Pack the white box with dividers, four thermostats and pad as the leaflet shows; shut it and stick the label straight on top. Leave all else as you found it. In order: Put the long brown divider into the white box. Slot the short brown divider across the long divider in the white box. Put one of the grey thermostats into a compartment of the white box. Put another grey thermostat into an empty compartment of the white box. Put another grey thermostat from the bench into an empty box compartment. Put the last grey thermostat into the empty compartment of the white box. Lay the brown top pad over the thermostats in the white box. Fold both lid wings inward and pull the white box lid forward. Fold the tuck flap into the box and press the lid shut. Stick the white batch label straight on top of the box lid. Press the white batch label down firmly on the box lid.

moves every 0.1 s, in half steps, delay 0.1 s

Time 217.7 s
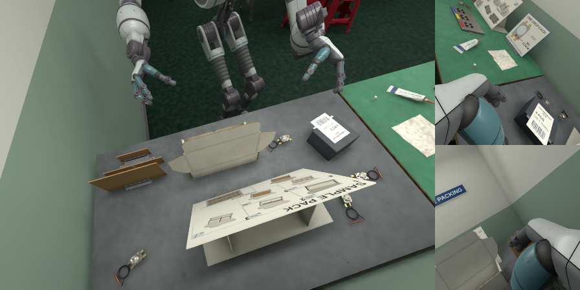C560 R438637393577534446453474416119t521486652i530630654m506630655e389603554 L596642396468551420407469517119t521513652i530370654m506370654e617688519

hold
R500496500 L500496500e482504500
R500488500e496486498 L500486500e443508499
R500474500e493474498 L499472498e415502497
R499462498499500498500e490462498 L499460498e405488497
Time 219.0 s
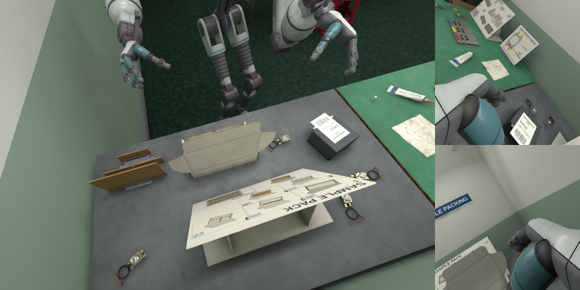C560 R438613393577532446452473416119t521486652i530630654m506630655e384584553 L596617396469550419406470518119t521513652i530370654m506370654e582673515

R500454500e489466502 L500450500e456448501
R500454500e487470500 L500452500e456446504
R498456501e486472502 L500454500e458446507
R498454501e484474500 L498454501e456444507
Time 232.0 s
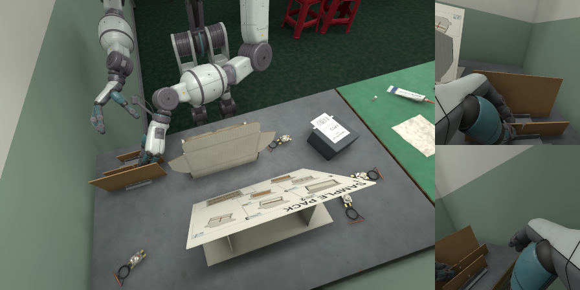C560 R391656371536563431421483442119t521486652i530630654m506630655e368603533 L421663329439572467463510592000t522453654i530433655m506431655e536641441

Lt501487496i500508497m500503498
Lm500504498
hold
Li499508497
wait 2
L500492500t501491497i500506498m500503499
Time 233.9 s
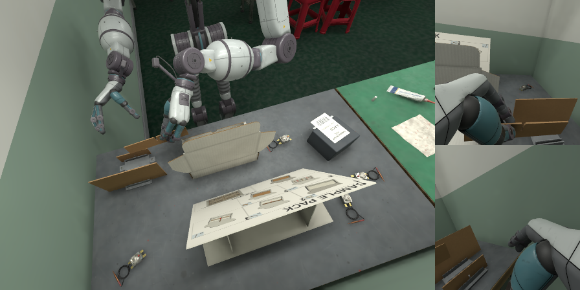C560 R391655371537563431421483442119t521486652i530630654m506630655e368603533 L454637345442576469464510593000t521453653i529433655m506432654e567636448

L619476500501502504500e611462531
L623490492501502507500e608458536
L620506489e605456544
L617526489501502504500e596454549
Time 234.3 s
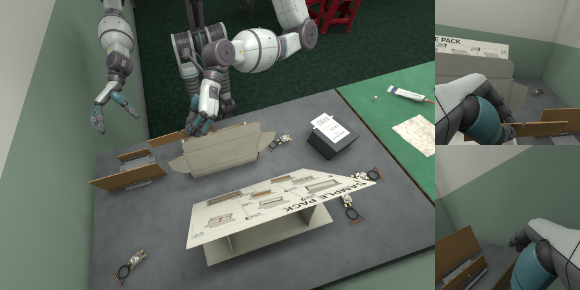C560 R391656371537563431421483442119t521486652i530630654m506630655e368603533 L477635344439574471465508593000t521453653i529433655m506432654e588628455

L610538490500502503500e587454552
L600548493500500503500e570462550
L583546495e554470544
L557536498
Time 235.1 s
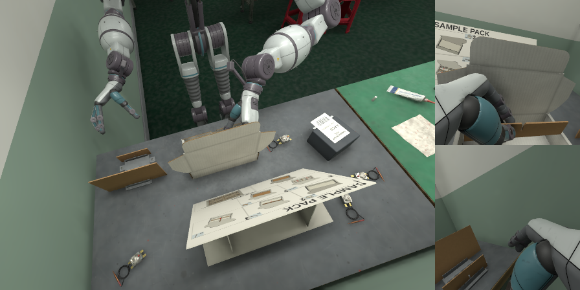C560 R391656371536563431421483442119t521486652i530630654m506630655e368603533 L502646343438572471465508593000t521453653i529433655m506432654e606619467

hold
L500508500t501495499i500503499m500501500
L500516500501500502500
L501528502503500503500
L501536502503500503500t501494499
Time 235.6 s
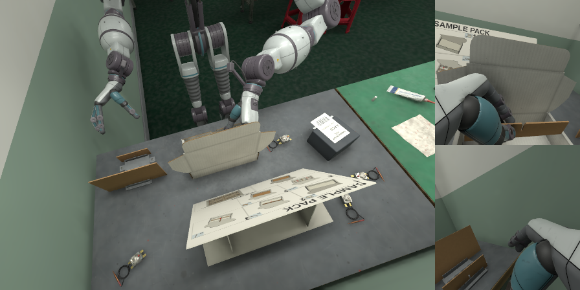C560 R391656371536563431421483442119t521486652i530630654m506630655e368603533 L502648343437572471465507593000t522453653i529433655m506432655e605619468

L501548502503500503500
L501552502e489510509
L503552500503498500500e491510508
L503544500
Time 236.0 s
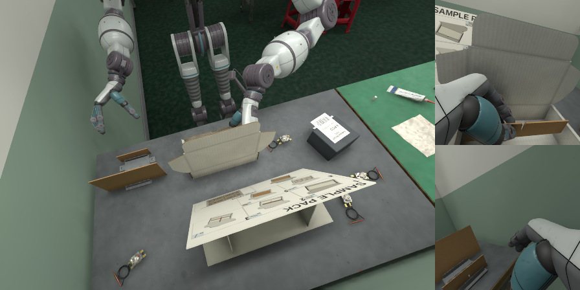C560 R391656371536563431421483442119t521486652i530630654m506630655e368603533 L502658343436572472465505594000t522452654i529433655m506431655e603621470

L500532500
L500522500
L500512500
L500508500
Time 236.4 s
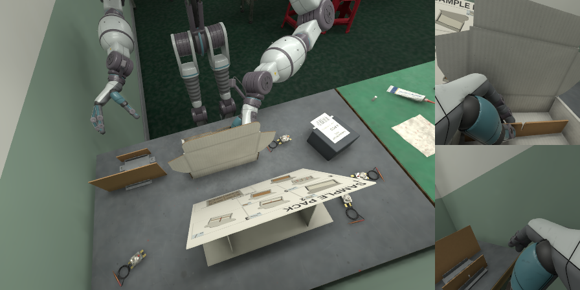C560 R391656371536563431421483442119t521486652i530630654m506630655e368603533 L502664343436572472464504593000t522452654i529433655m506431655e602623471

hold
hold
L500500500
hold
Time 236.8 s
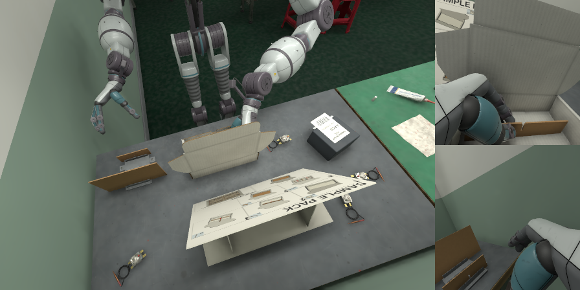C560 R391656371536563431421483442119t521486652i530630654m506630655e368603533 L502664343436572472464504593000t522452654i530433655m506431655e602623471

hold
hold
R507500508500498503500t500501500i500499500m500499500 Lt500496499i500503499m500502499
R514500519498494507500t500504501i500496501m500495500 Lt500498499i500501499m500501499
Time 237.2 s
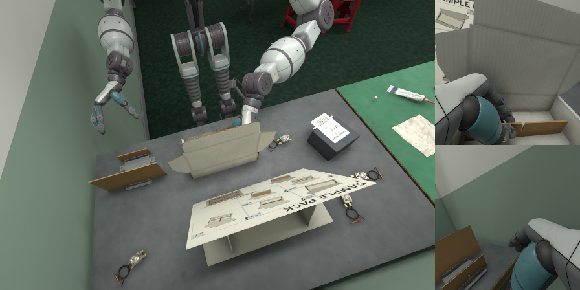C560 R391656371536563432421482441119t521487652i530629654m506630655e368603533 L502664343436572472464504593000t522452654i530433655m506431655e602623471

R526500539499488514500t500507501i500493501m500492500 Lt500501500i500499500m500499500
R536498554497482521500t500510501i500491501m500490500
R548498564497480527500t500511500i500489500m500489500e554468559 L500496500t500501500i500499500m500499500
R555500566495478531500t500511500i500489500m500489500e573472563 L500490500t500501500i500499500m500499500
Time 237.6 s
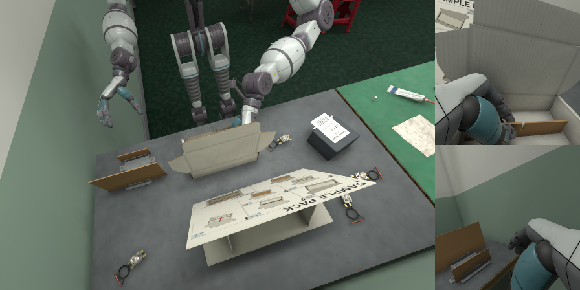C560 R398656381534567434431471434101t522497653i530618655m506619654e376598542 L502664343436572472464504593002t522453654i530431655m506430655e602623471

R558500561496480535500t500511500i500490500m500489500 L501476502t500503500i500498500m500497500
R557498554496482535500t500511500i500490500m500489500 L503460503498500501500t500506500i500494500m500494500
R558498545497486537500t500511500i500489500m500489500e592484545 L512450511496496501500t500507500i500493500m500493500
R557498535499488538500t500511500i500489500m500489500e562484531 L526444517493492501500t500505500m500496500
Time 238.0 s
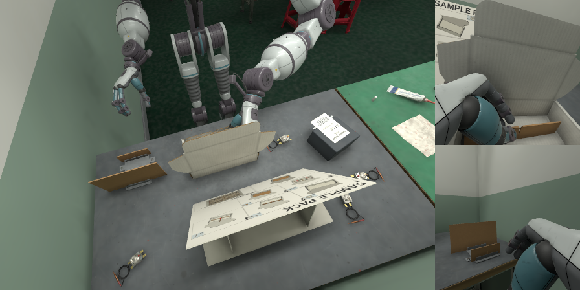C560 R409656392524573436449454427074t522510653i530605655m506606654e395594554 L503657344436571471464505593012t522458654i530426655m506425655e603621472

R555498521500490540500t500511500i500490500m500489500e508490509 L548446528490486501500
R552496508500492540500t500510500i500490500m500489500e460498490 L566448530487484500500
R549496495503496540500t500509500i500489500m500488500e427512468 L581458530486482502500
R545494485504498539500t500509500i500488500m500488500e420530447 L593464525486480502500
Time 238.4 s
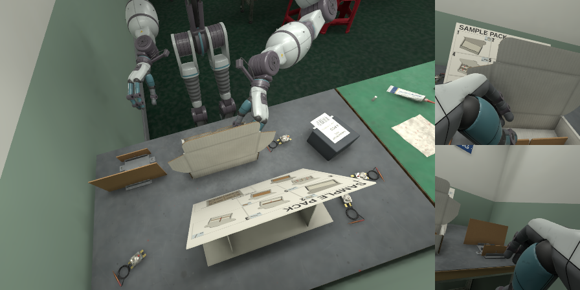C560 R419655395506578437467442425049t522522653i530592655m506592655e391594553 L516646349440568459454512588017t522461654i530424655m506424655e608619485

R542494469507500539500t500509500i500488500m500488500e420552426 L602468514489480502500
R536490456510500539500t500509500i500494500m500495500e430570410 L606464503489482502500
R527490442516500539500t500510500i500494500m500495500e459582406 L607472495493484501500
R519486430519498537500t500502499i500496499e490588409 L606470488494484502500
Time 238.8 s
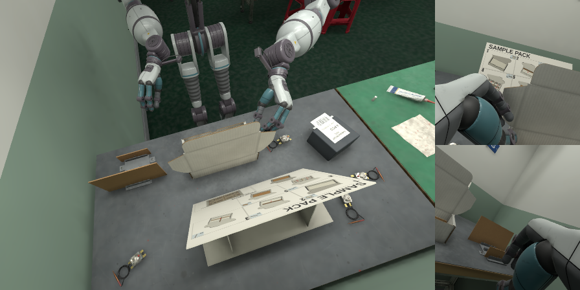C560 R425653387484580443483440421028t522533653i530582655m506582655e379607537 L537639350445564447443518580017t522461654i530424655m506424655e614613497

R509486421522498534500t501512497i500487497m500493498e502590398 L605476483497482503500
R500482418523496533500t499500500i500498500m500498500e489586383 L604476479498482501500
R489480414526492530500t500501501e472576363 L592480481500482500500
R479478412529490528500t500500501i500501500m500499500 L576484481500484500500
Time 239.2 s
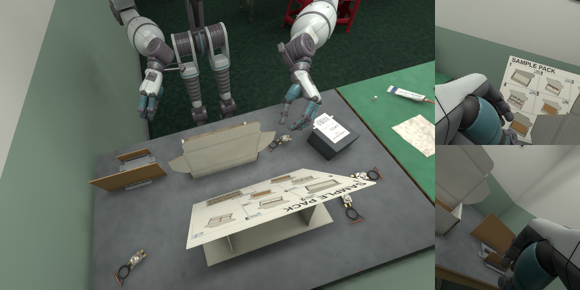C560 R425650371466582454498451413019t521537653i530576654m506578654e377624514 L557633346451562439434519573017t522461654i530424655m506424655e619606500

R469482416532486525500t501515496i500491497m500495498 L553500488503486500500
R466470415530484522500t500501500i500502500m500501500 L535488488500490500500
R457474423533480519500e424506354 L517496496
R454478431532478515500e416484364
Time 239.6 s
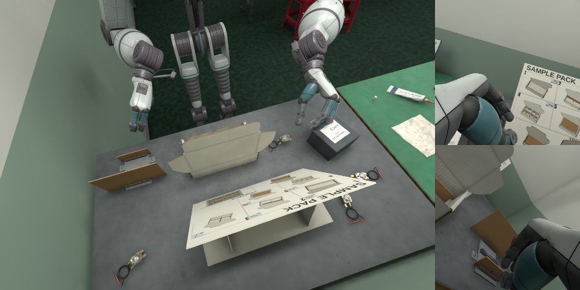C560 R418646355457585469514472405014t522542652i530576654m506577654e366630485 L566633343455563437429517568017t522461654i530424655m506424655e620605500

R455478441529478512500e416470382
R461480452523480509500
R471484467517486507500
R482490479511490504500
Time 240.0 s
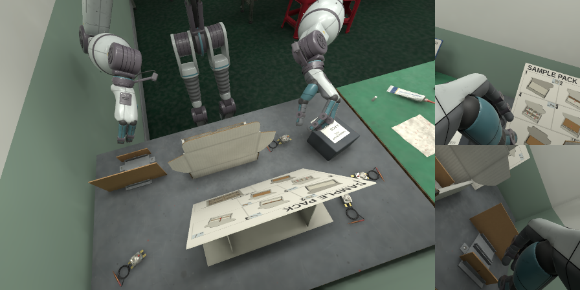C560 R409642345454586477529490405019t521538653i530578654m506578654e352624465 L566633343455563437429517568017t522461654i530424655m506424655e620605500

R492496491
hold
hold
R497508497
R494518490
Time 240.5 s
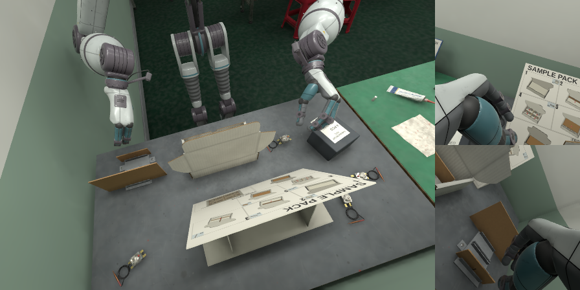C560 R408641344454586478531492405019t521538653i530578654m506578654e350623463 L566633344455563437429517568017t522461654i530424655m506424655e620605500

R490532482
R485544476
R482556473
R479560476
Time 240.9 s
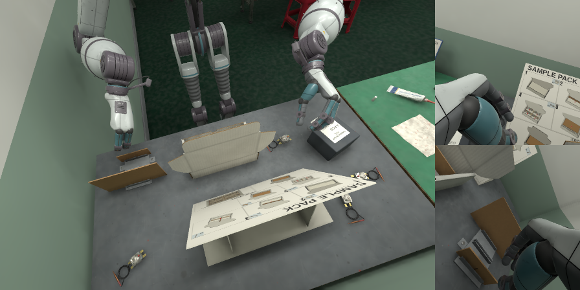C560 R406648340454586478531492405019t521538653i530578654m506578654e350623463 L566633344455563437429517568017t522461654i530424655m506424655e620605500

R480558480500500500500
R481552487
R485544492
R488534495
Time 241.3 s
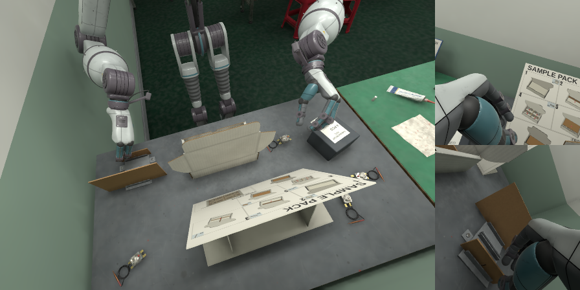C560 R402659336454586479531493405019t521538653i530578654m506578654e351624465 L566633343455563437429517568017t522461654i530424655m506424655e620605500

R492522497e495496504
R494514500
R497508500500500500500
hold
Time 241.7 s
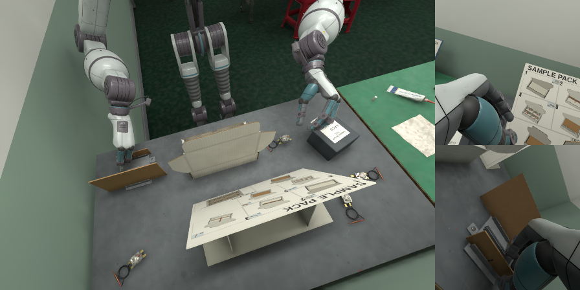C560 R400664336454586478531492405019t521538653i530578654m506578654e351623466 L566633343455563437429517568017t522461654i530424655m506424655e620605500

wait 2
Rt500503500i500497500m500497500
Rt500504500i500496500m500495500
Rt500504500i500496500
Rt500504500i500495500m500495500
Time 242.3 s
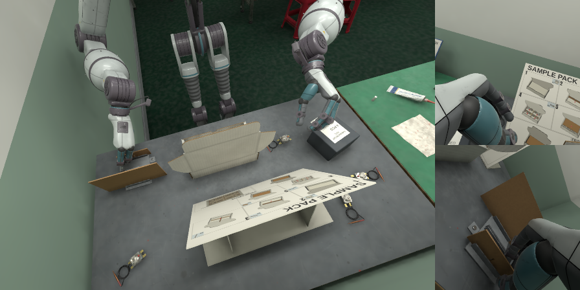C560 R400664336454586478530492405014t522541653i530575654m506575654e351623466 L566633343455563437429517568017t522461654i530424655m506424655e620605500

Rt500504500i500496500m500495500
Ri500495500m500495500
Rt500504500i500495500m500495500
Rt500504500i500495500m500495500
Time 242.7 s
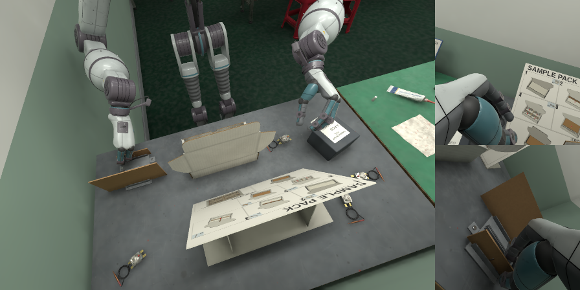C560 R400664336454586478531492405004t522545653i530570655m506569654e351623466 L566633344455563437429517568017t522461654i530424655m506424655e620605500

Ri500495500m500496500
Rt500502499i500498499m500499499
Rt501508497i500495498m500498498
Rt501515495i500492496m500497498
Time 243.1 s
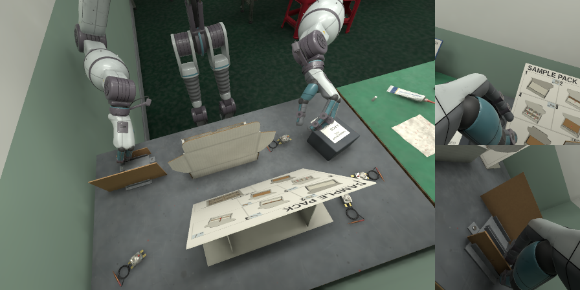C560 R400664336454586478531492405000t522546653i530567655m506567654e351623466 L566633344455563437429517568017t522461654i530424655m506424655e620605500

Rt501516494i500491496m500496498
Rt501515495i499490496m500495498
hold
hold
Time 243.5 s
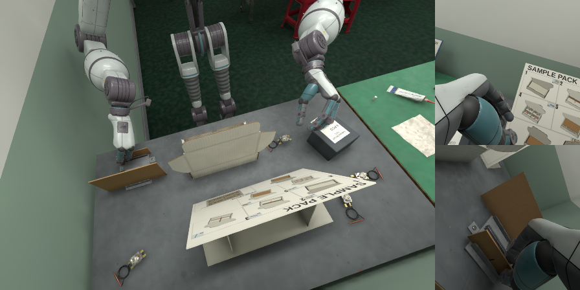C560 R400664336454586478531492405000t522549652i530567654m505567654e351623466 L566633343455563437429517568017t522461654i530424655m506424655e620605500

R500492500
R500484500
R503470500
R508458503500502500500
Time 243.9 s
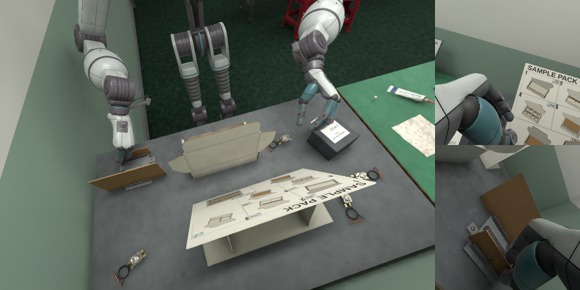C560 R400662336454586478531493405000t521549653i529567654m505567654e350623465 L566633343455563437429517568017t522461654i530424655m506424655e620605500

R522448510501502502500
R541446517504500505500
R566450522505496506500
R585456525508490506500 L500500500
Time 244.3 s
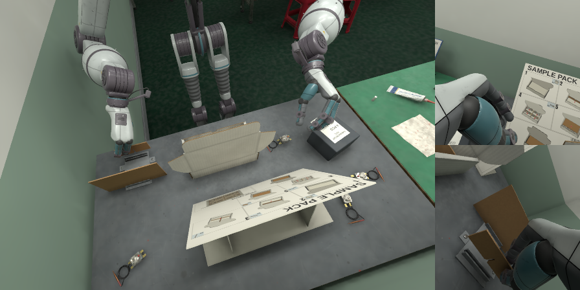C560 R405653338453586479530494405000t521549653i529567654m505567654e351624463 L566633344455563437429518568017t522461654i530424655m506424655e620606500

R596464523511482506500e529520438
R599470517514474507500
R596476510514468504500
R592482505515464503500
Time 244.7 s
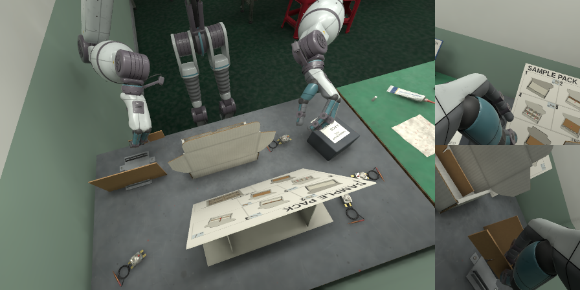C560 R425645343452585479543502410000t521549653i529567654m505567654e358629448 L566633343455563437429518568017t522461654i530424655m506424655e620605500

R586484502516462500500
R582486500514462498500
R578490499513462497500
R574492497512462495500
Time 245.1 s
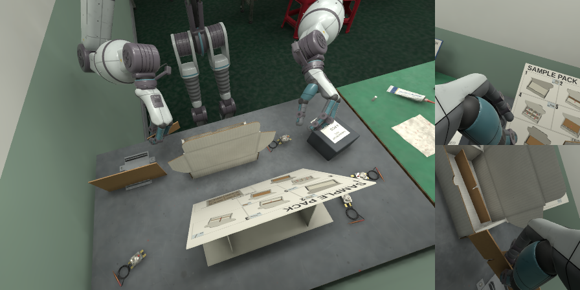C560 R442642343457587475565511424000t521549653i529567654m505567654e362629435 L566633343455563437429517568017t522461654i530424655m506424655e620606500

R571494494512462495500
R569496494512460495500
R567496492510460494500
R567498492509460492500
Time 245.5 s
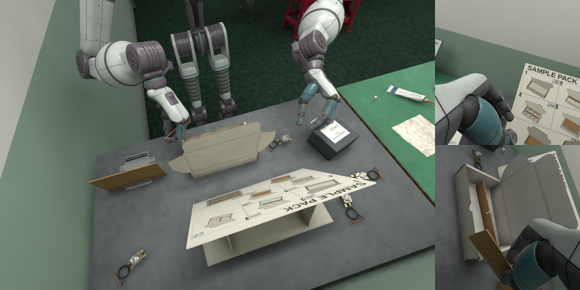C560 R457640342466589471583514445000t521549653i529567654m505567654e365628424 L566633344455563437429517568017t522461654i530424655m506424655e620605500

R563500490508462491500
R562502489506462489500
R559504489505462488500
R559506489505460488500
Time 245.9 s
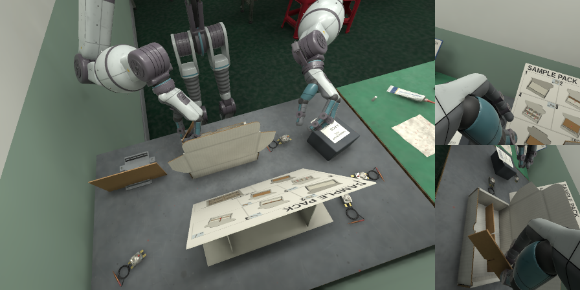C560 R470640340478592468595512470000t521549653i529567654m505567654e368626416 L566633344455563437429517568017t522461654i530424655m506424655e620605500

R555508487502462487500
R554510485500462487500e512496477
R552514487497462487500
R551514485494462484500
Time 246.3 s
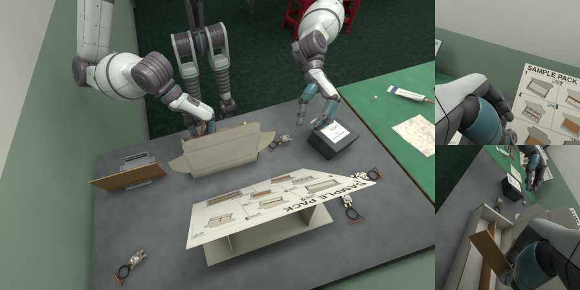C560 R482642338494594465600505496000t521549653i529567654m505567654e370625410 L566633343455563437429517568017t522461654i530424655m506424655e620605500

R544518486491464484500
R538522486488466484500
R532520485487470485500
R526520488487476488500
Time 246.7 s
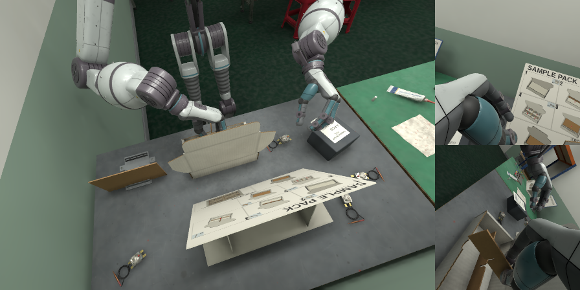C560 R492645334513591460598495520000t521549653i529567654m505567654e370624408 L566633344455563437429517568017t522461654i530424655m506424655e620605500

R519516491491484492500
R512512495493490495500
hold
R500502500499498498500
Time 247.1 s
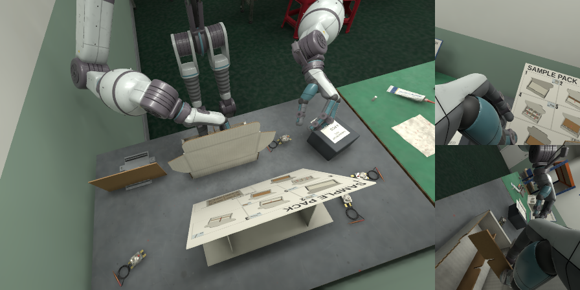C560 R496648333522587456595492531000t521549653i529567654m505567654e370624407 L566633343455563437429517568017t522461654i530424655m506424655e620605500

hold
hold
R500500500
R502502499500498500500
R505506496498496501500
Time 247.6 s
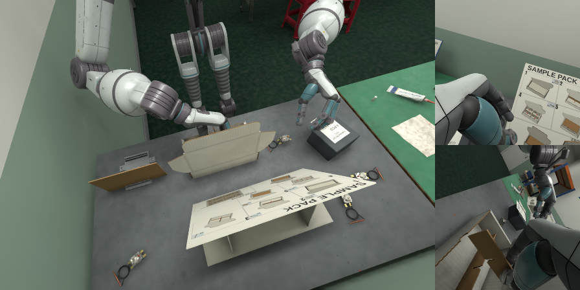C560 R496648333522587456595492531000t521549653i529567654m505567654e370624407 L566633344455563437429517568017t522461654i530424655m506424655e620605500

R508514491497494503500
R512524487495490507500
R514528485495490507500
R511528488497492505500
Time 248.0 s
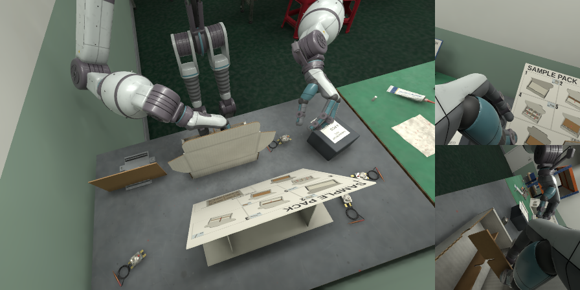C560 R497651331522586455593496537000t521549653i529567654m505567654e372624404 L565633344455563437429517568017t522461654i530424655m506424655e620605500

R506528495497496503500
R500526497498498501500e507508508
R500522500
R500516500
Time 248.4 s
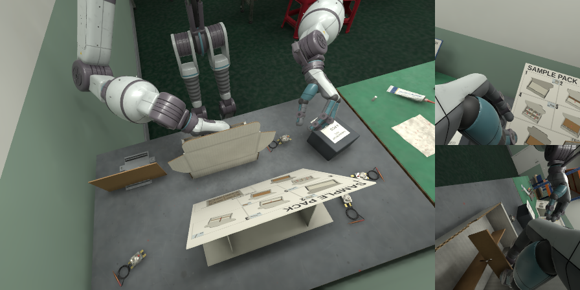C560 R498657329522586454592498539000t521549653i529567654m505567654e374625405 L566633344455563437429517568017t522461654i530424655m506424655e620605500

R500510500
hold
hold
Rt501514495m501494497
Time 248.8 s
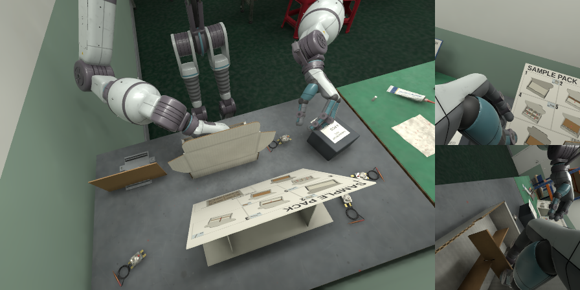C560 R499659329522586454592498539000t521549653i529567654m505567654e374625405 L566633343455563437429517568017t522461654i530424655m506424655e620605500

hold
hold
R500504500
R500508500
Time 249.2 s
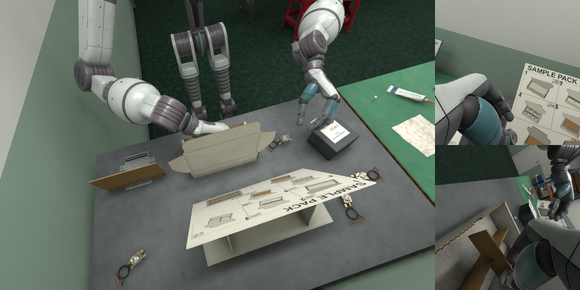C560 R499659329522586454592498539000t521548653i529567654m506566654e374625405 L566633344455563437429517568017t522461654i530424655m506424655e620605500

R500510500
R500510500
R500510500
R500512500
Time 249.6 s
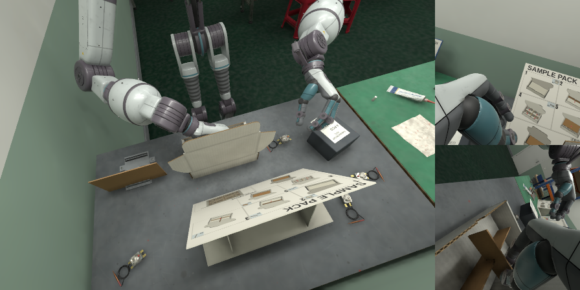C560 R498661329522586454592498539000t521548653i529567654m506566654e374625406 L566633344455563437429517568017t522461654i530424655m506424655e620605500

R498510501500502500500
R498510504500506500500
R497510505500508500500
R497510505500508500500
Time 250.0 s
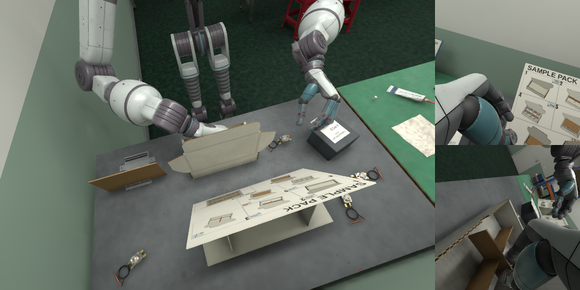C560 R498663330521586454593498537000t521548653i529567654m506566654e374626408 L566633343455563437429517568017t522461654i530424655m506424655e620605500

R497508505500506500500
R498510504500506500500
R500510503
R500508500
